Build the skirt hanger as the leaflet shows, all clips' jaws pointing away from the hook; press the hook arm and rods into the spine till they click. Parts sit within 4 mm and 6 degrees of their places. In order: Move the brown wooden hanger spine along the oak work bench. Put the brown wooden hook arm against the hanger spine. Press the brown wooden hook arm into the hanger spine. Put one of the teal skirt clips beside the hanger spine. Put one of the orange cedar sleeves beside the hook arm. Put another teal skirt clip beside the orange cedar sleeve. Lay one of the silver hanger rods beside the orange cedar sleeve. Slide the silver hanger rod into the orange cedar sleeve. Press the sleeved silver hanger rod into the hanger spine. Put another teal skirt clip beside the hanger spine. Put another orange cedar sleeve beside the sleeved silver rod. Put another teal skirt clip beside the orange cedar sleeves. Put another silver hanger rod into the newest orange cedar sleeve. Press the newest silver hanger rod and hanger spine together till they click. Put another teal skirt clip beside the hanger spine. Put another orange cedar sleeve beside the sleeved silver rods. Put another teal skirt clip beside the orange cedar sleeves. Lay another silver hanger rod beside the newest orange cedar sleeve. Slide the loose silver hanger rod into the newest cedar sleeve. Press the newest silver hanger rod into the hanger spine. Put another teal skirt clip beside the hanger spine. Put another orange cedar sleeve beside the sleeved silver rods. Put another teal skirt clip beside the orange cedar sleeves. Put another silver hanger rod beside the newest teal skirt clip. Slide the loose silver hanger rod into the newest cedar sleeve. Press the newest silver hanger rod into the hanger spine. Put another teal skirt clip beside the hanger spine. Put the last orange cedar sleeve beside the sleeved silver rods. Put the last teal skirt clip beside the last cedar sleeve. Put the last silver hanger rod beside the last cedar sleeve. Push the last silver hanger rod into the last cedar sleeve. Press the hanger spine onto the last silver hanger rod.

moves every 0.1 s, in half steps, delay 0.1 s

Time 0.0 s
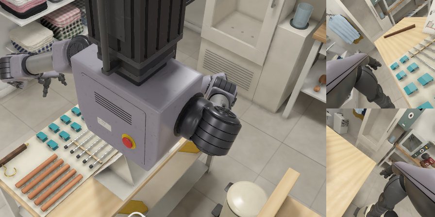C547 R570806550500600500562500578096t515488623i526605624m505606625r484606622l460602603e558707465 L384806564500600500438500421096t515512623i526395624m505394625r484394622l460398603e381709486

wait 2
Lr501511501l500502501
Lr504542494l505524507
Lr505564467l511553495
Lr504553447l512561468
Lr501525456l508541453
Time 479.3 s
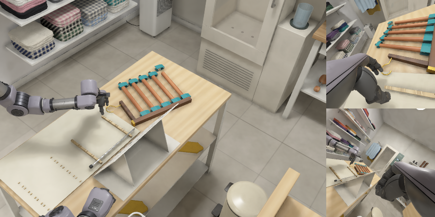C547 R462772399516587548527450582000t515541624i521551625m505549625r488541560l473539555e377773364 L441838565512598484492485402058t515490624i524417626m505417625r489460566l473462559e354796528

L514500431489466501500t500492500i499507500m500508500
L514500431489464501500t500490500i499510500m500510500
L512502435491464502500t500489500i499511500m500511500
L512500435489464501500t500490500i499511500m500511500
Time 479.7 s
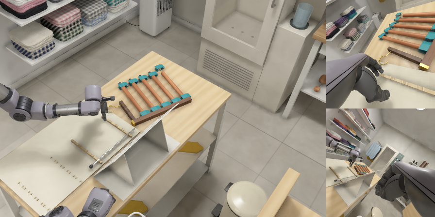C547 R462772399516587547527450582000t515541624i521551625m505549625r488541560l473539555e377773364 L443838551516597480517477404045t515483624i523423626m505424625r489460566l473462559e360794518

L513500433489464501500t500490500i499506500m500505500
L513500433489464501500t500497500i499506500m500506500
L513500433489466501500t500496500i500504500
L513500433489466503500t500499499i500503499m500502499
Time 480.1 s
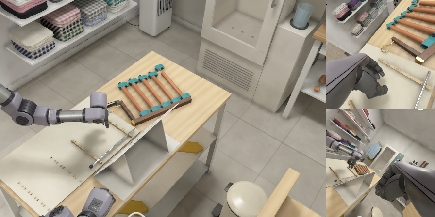C547 R462772399516587548527450582000t515541624i521551625m505549625r488541560l473539555e377773364 L447838537522595478542471414024t515472625i522433626m505433626r489460566l473462559e367790509

L511500434489464503500t501493499i500504499m500503499r500500498l500500498
L513502435489464501500t500498500i500501500m500501500r500500501l500500501
L514512435489468501500t500498500i500502500m500502500r500501500l500499500
L514520444491472502500t500496499i500503499m500503499r500500498l500499498
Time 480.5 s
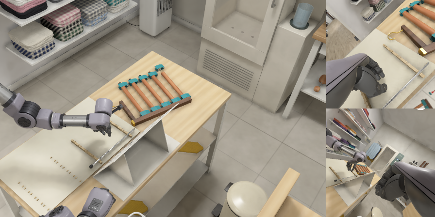C547 R462772399516587548527450582000t515541624i521551625m505549625r488541560l473539555e377773364 L450838522527594477564465431016t515468624i522438625m505437625r489460565l473462559e373785502

L508514465494482500500t500501500i500499500m500499500r500500501l500500501
Lr500500501l500501501
Lm500498501r500500502
hold
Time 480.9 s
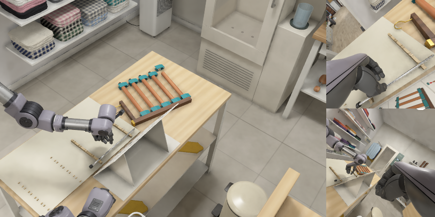C547 R462772399516587548527450582000t515541624i521551625m505549625r488541560l473539555e377773364 L452840514530593477573462443016t515468624i522438625m505437625r489460566l473462559e376782499

hold
L500500500
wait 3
L499500502
hold
hold
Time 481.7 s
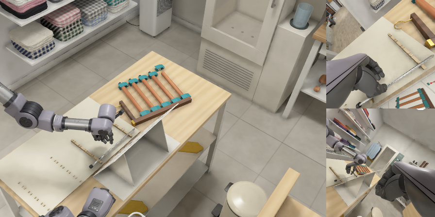C547 R462772399516587548527450582000t515541624i521551625m505549625r488541560l473539555e377773364 L452840514530593477573462442018t515469624i522437625m505437625r489460566l473463560e376782499

hold
L506520493
L512540487
L515544484
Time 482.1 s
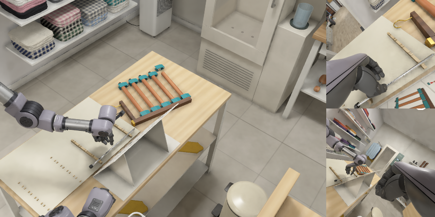C547 R462772399516587548527450582000t515541624i521551625m505549625r488541560l473539555e377773364 L453845513529593477573463442018t515469624i522437625m505437625r489460566l473463560e378780499

L514538487
L509524492500500500500
hold
hold
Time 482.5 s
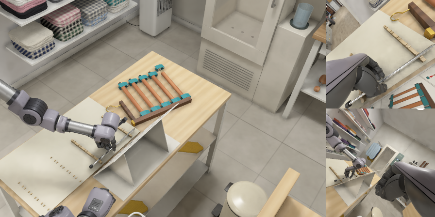C547 R462772399516587548527450582000t515541624i521551625m505549625r488541560l473539555e377773364 L455850511529593477573463442018t515469624i522437625m505437625r489460566l473463560e381777499

hold
Lt500499500i500501500m500502500
Lt500496500i500505500m500505500
Lm500505500
Lt500496500i500505500m500505500
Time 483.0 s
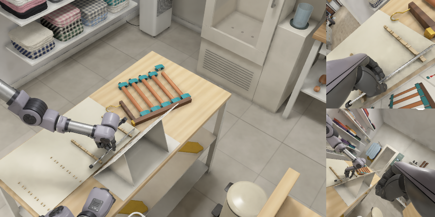C547 R462772399516587548527450582000t515541624i521551625m505549625r488541560l473539555e377773364 L455850511529593477573463442011t515467624i522440625m505441625r489460566l473463560e381777499

Lt500497500i500505500m500505500
Lt500497500i500505500m500505500
Lt500497501m500500499
Lt500501500i500502499m500502499
